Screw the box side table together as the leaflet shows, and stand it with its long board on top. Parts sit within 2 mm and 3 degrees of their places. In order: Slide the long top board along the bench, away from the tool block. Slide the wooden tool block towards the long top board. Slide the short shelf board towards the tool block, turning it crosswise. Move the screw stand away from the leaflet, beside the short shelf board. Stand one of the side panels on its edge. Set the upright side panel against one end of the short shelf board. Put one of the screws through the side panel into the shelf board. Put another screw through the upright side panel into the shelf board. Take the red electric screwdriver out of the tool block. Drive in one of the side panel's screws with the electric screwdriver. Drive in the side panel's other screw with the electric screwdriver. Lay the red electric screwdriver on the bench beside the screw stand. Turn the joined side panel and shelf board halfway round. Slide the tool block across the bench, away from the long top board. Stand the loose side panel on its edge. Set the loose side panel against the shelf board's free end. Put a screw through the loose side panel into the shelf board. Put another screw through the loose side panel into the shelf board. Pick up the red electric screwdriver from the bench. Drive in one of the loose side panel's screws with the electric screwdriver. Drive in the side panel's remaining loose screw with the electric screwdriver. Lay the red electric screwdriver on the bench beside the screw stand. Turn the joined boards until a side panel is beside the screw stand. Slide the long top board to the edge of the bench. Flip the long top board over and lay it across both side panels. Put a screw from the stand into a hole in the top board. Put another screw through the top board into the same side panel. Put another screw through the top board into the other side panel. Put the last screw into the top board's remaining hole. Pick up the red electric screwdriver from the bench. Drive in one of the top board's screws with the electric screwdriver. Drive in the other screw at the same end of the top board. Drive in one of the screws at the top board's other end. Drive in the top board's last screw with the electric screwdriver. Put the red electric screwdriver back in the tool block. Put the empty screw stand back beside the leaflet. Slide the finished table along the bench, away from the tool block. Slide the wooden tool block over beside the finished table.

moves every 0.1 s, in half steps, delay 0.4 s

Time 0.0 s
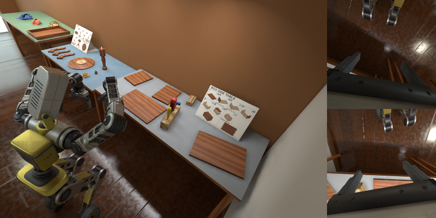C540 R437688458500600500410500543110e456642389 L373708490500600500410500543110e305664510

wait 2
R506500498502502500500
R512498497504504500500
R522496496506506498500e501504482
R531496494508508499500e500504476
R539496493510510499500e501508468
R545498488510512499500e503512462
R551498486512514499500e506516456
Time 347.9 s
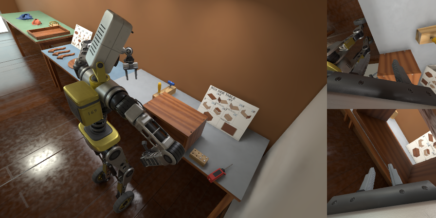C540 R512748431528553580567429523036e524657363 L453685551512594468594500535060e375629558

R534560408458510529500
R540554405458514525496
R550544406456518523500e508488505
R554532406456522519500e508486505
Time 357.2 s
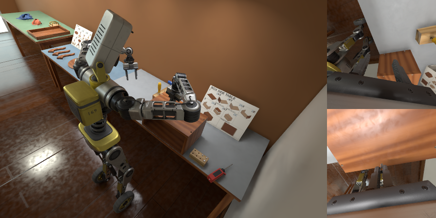C540 R524680473488599499574509434008e542623404 L453686552512594468594500535060e375629558

R421516564501500492500e474494596
R419518564503500492500
R423520558503500492500
R446524542
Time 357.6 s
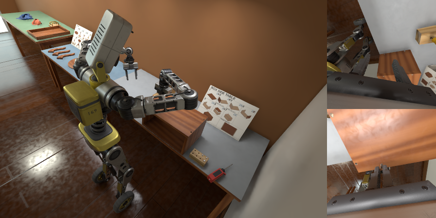C540 R509683485492600499575505434008e541621419 L453686552512594468594500535060e375629558

R470528524500500498500
R489520509
hold
hold
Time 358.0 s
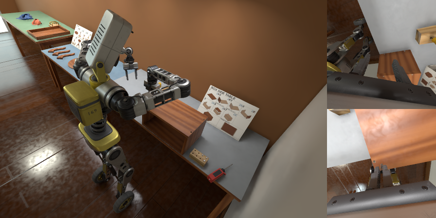C540 R490687500499600500575500434008e532621443 L453686552512594468594500535060e375629558

R500498500
hold
hold
R502506500
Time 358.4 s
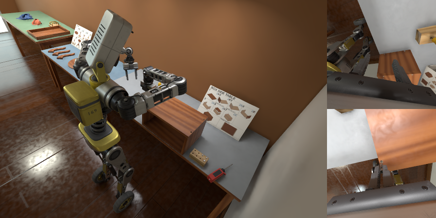C540 R488691502500600500575500434008e531622446 L453686552512594468594500535060e375629558

R502512500
R502518500
R500520500
R500522500
R500522500
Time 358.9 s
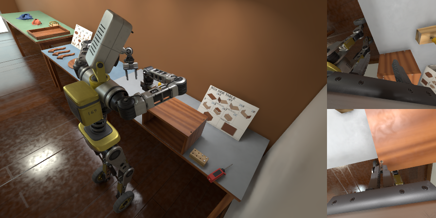C540 R488692502500600500575500434008e531623446 L453686552512594468594500535060e375629558

R500520500
R500518500
hold
R500504500500500500514
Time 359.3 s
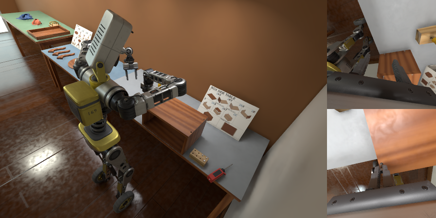C540 R488696502500600500575500434008e531625446 L453686552512594468594500535060e375629558

hold
hold
hold
hold
